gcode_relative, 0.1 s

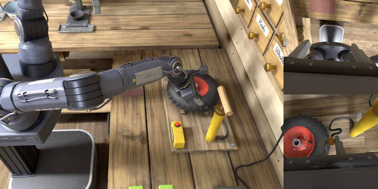R 739 -132 125, 60 0 -80, 0 -100 0, 21. L 375 42 446, 0 0 -100, 0 -100 0, 110. Camera 473 -778 901, 4 66 -75, 100 -5 2

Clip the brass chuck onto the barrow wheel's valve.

T1 G91 G1 X2.3 Y17.3 Z4.1 A0.0 B-0.1 C0.3 S0.3
